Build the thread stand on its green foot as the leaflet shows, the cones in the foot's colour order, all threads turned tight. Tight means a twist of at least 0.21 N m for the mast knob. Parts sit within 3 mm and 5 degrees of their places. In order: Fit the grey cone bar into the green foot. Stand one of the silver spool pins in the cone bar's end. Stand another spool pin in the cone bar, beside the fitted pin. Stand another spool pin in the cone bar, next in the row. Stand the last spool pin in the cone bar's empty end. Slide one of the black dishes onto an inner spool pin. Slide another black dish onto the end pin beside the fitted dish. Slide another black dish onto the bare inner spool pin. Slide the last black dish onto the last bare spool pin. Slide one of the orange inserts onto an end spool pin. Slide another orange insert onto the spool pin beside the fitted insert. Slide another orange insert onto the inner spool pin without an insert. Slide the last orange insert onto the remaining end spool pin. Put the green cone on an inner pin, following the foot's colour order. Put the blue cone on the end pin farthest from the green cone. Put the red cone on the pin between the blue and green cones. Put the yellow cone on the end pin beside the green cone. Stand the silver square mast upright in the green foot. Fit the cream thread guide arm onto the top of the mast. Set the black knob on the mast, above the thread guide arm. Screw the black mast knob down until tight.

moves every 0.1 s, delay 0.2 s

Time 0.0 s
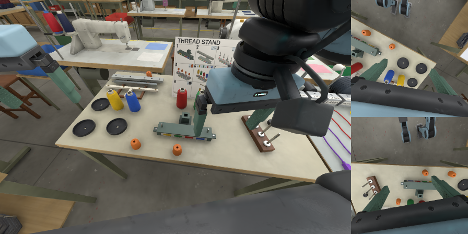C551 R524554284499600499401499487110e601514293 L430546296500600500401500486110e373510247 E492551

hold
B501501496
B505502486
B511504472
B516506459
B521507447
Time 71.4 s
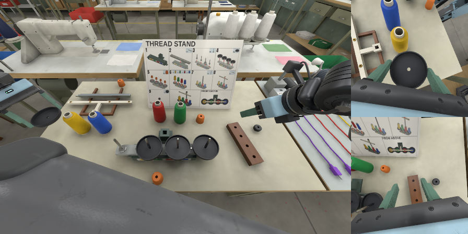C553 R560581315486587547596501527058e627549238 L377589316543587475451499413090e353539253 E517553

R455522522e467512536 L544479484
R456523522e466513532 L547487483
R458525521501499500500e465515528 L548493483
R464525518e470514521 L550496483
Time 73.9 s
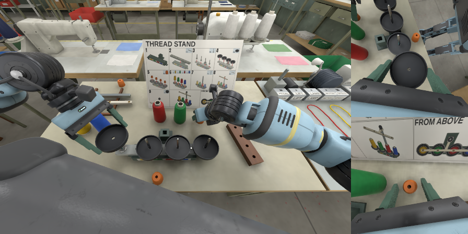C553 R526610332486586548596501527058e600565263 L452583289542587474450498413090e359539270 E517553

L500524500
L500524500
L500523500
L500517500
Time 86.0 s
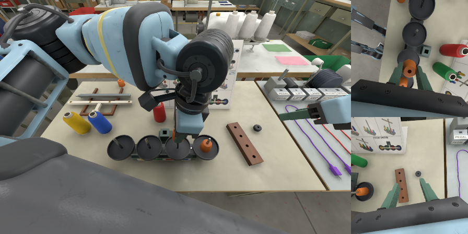C553 R583570304485586549596501527053e636546218 L500577291481598500499500600033e437526317 E517553

L500510500
L500514499
L500518499
L500522500501501499500
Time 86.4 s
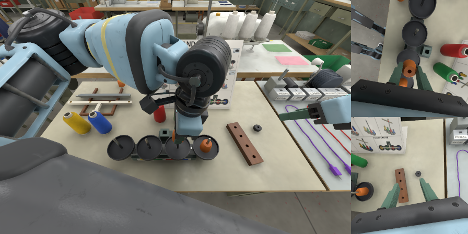C553 R583570304485586549596501527053e636546218 L500580291481598500499500600033e437527317 E517553

L500523500
L500523500
L499523500
L500519500
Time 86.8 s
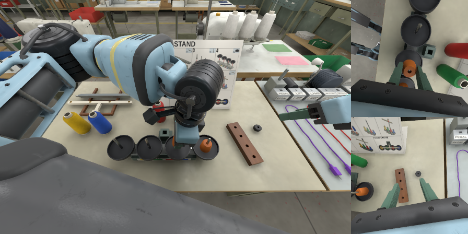C553 R583570304485586549596501527053e636546218 L500589290482598500500500600033e437533317 E517553

L500513500e501504500
L500507500
hold
hold
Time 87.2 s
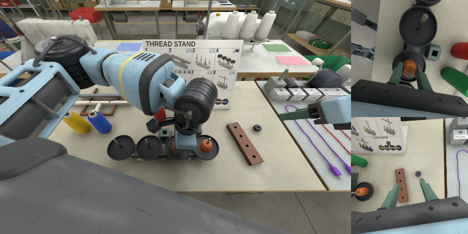C553 R583570304485586549596501527053e636546218 L500597290482598500500500600033e437537318 E517553

L500501500500499500518
hold
hold
hold
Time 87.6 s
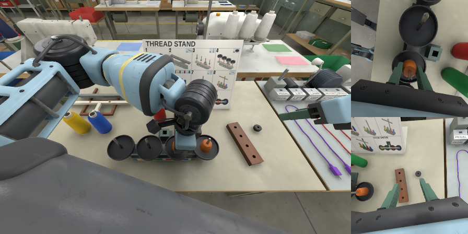C553 R583570304485586549596501527053e636546218 L500597290482598500499500600041e437537318 E517553

L500492500500498500500
L500479500500493501500
L496467504500483502500
L491459509499472502500
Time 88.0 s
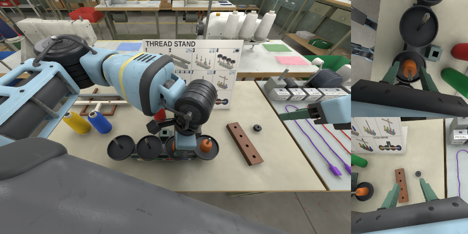C553 R583570304485586549596501527053e636546218 L500596290482598500498500600051e437537318 E517553

L484460517499465503500e476478498
Re500499500 L477469526498463503500e467482496
L472481532498463503500e462491495
L469492535498463503500e462498494
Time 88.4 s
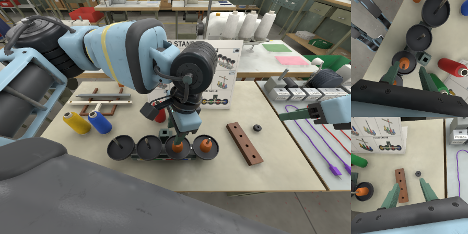C553 R583570304485586549596501527053e636546218 L496581294480598493461499592051e432528317 E517553

L469498536498463503500
L470503536497463502500
L470506537497463501500
L470507538497463501500e469506490
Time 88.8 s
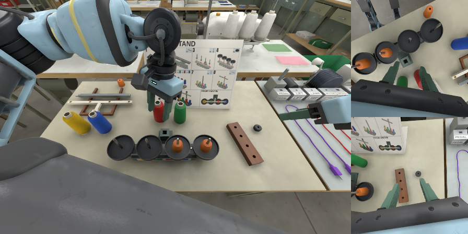C553 R583569304485586549596501527053e636546218 L483575309484597479417499556051e415526314 E517553

L471507537497464501500e472504489
L471507538497463500500e475506490
L471507539497463500500e478507490
L471506539497464499500e481506491
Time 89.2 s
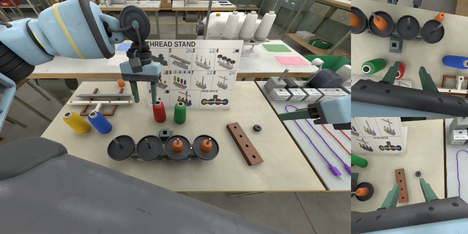C553 R583570304485586549596501527053e636546217 L470578325498595469400499504051e401530310 E517553

L471507539497463499500e484506492
L471507540498463498500e485505492
L471506541498463498500
L471506541498463498500
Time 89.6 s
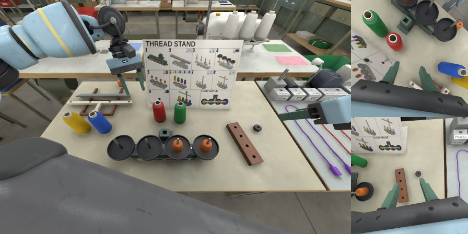C553 R583570304485586549596501527053e636546218 L458581342517593468414498449051e392533306 E517553

L471506542499463498500
L471506542500463497500
L471507542500464497500
L470507542500464497500
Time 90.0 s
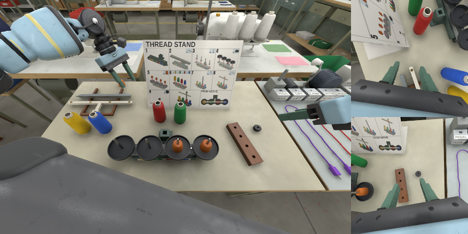C553 R583570304485586549596501527053e636546217 L445584360534592480454498411051e388535304 E517553

L470509542500463497500
L469512543501462497500
L470516542502463497500e501504500
L473522539502464497500
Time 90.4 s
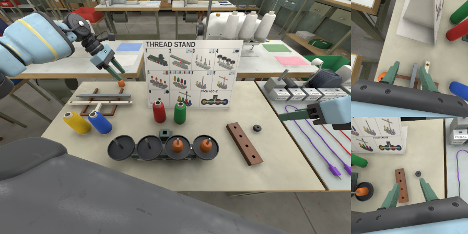C553 R583570304485586549596501527053e636546218 L432588379543590502509498400051e387538303 E517553

L478526531502467498500
L487528519502473499500
L494521509502482499500
L499509503
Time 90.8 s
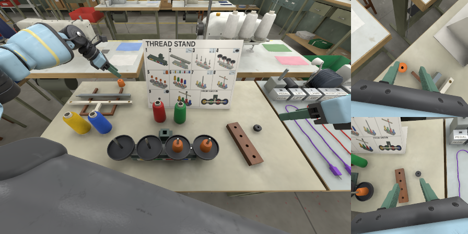C553 R583569304485586549596501527053e636546217 L420596395539588527559499419051e388541304 E517553

hold
hold
hold
hold
L500513500500500500506
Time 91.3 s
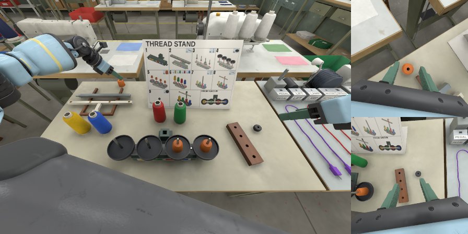C553 R583570304485586549596501527053e636546218 L418602397535587534571499430051e387543303 E517553

L500525500
L501524500
L501516501
L500508500
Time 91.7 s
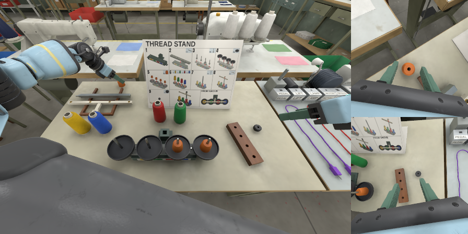C553 R583570304485586549596501527053e636546218 L418609397535587534571499430057e387545303 E517553

hold
hold
L500500500
L500500500500500500462
hold
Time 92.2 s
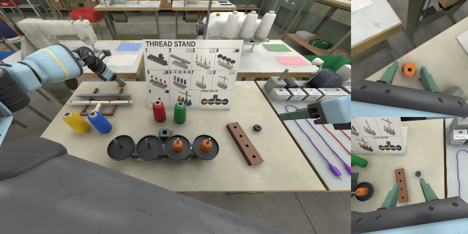C553 R583570304485586549596501527053e636546218 L418612398535587534571499430057e388547304 E517553

hold
hold
L500498499500501500500
L502490497500503500500
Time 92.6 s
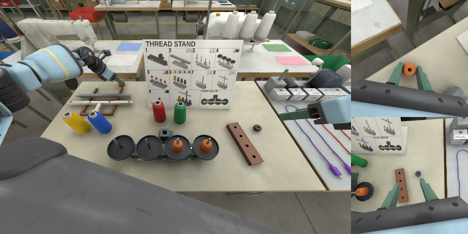C553 R583570304485586549596501527053e636546218 L418612398535587534571499430034e388547304 E517553

L505481493500505500500
L513476479500511500500
L520475464500516500500
L524478455500519500500
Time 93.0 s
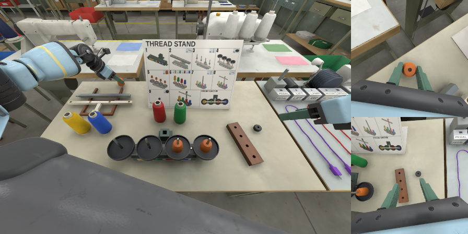C553 R583570304485586549596501527053e636546217 L419607396536587533568499427034e387545303 E517553

L526481453500520500500e479488482
L526485453499520500500e484491485
L527486452499520500500
L527486451499520499500
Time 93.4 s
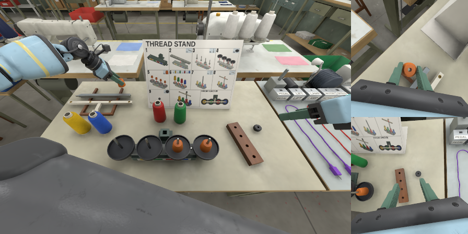C553 R583570304485586549596501527053e636546218 L428598378543587523547500412034e376540295 E517553

L527485451499520499500
L527486451499520500500
L527486452500520500500
L527486452500520500500
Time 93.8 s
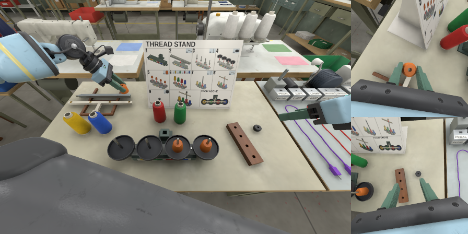C553 R583570304485586549596501527053e636546218 L440592358548587509519499402034e371539288 E517553

L526487452499520500500
L526486452499520500500
L526486452499520499500e502494503
L527486452499519499500e504492506
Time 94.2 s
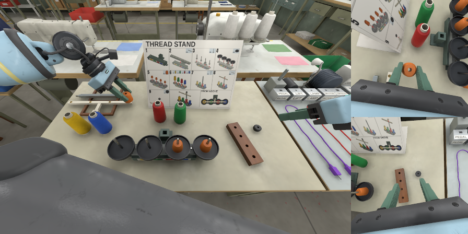C553 R583570304485586549596501527053e636546218 L451586337548587494489499401034e369538286 E517553

L527486452499519500500
L525487453500520500500
L526488452500520500500
L526490451499519500500
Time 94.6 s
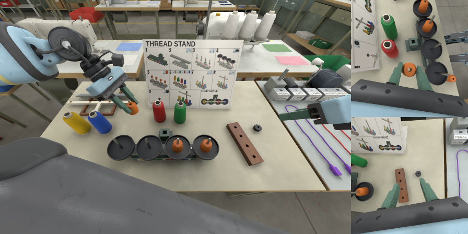C553 R583569304485586549596501527053e636546218 L464578313544587478458499409034e372534289 E517553

L525493453499519500500e519491518
L519500465500515500500
L512505478500510500500
L506505490499505499500
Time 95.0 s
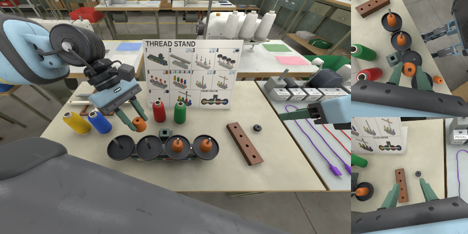C553 R583569304485586549596501527053e636546218 L473575295537587468436499423034e378532295 E517553

hold
L500500500
hold
hold
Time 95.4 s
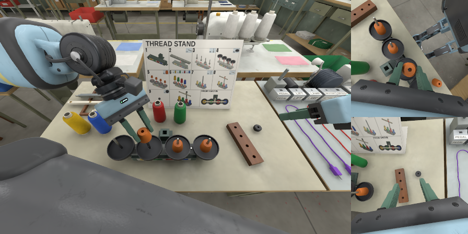C553 R583569304485586549596501527053e636546218 L477576289534587464429499430034e381532298 E517553

L500502500
L500505500
L499508500
L499510500
L500515500500500501500
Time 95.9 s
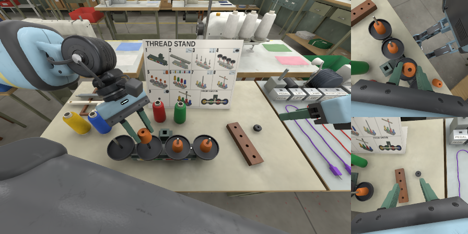C553 R583569304485586549596501527053e636546218 L476578289534587464429499430034e381533298 E517553

L501521501
L500523501
L500523500
L500523499
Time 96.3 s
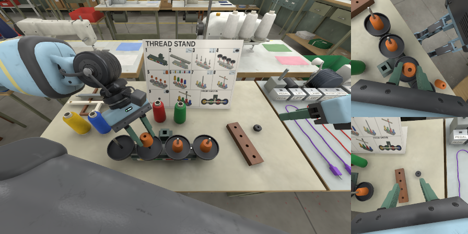C553 R583569304485586549596501527053e636546218 L477585289533587464429498430034e381535299 E517553

L500522500e501505501
L500516500
L500510500
L500505500
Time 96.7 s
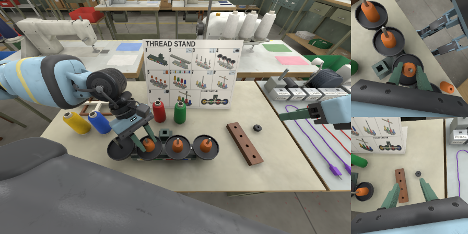C553 R583570304485586549596501527053e636546218 L477595289533587464429498430034e382539299 E517553

hold
hold
L500500500500500500518
hold
hold
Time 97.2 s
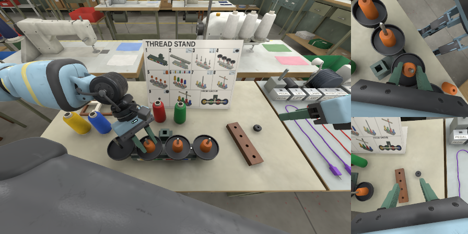C553 R583570304485586549596501527053e636546218 L477597289534587464429498430034e382540299 E517553

hold
L500498500
L500490500
L499480500499499499500
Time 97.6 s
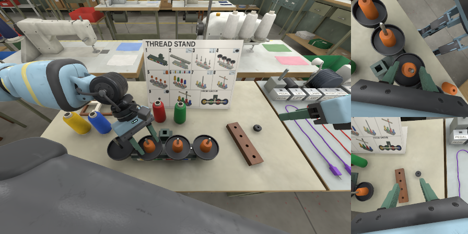C553 R583570304485586549596501527053e636546218 L477597289534587464429498430052e382540299 E517553

L494468498497497497500
L486462497495496495500
L473471495494496493500
L463484492493495492500
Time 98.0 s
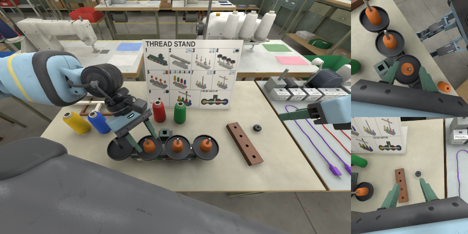C553 R583570304485586549596501527053e635546217 L476588288536585463430498428052e379537297 E517553

L458494486492494491500
L457499480492494491500
L461501472492494491500
L467503467493494490500e475505429
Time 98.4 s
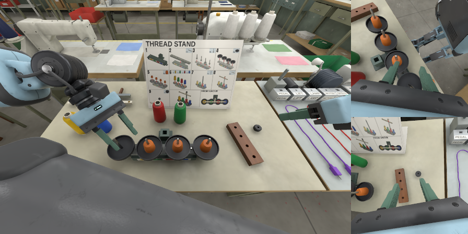C553 R583570304485586549596502527053e636546217 L461580285549576458436499423052e363539278 E517553

L473512468493495490500e483505435
L478522473494495491500e492503446
L485534481494495492500e496499465
L492540489495495493500e499498486
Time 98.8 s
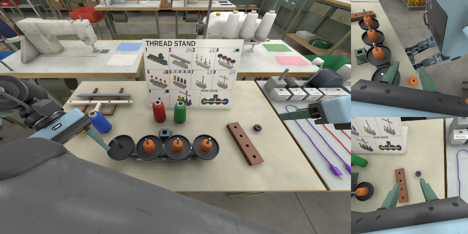C553 R583569304485586549596502527053e636546218 L446581272564563455443499418052e352541247 E517553

L496535495496497494500e500502501
L499525498498498496500
L500513500
hold
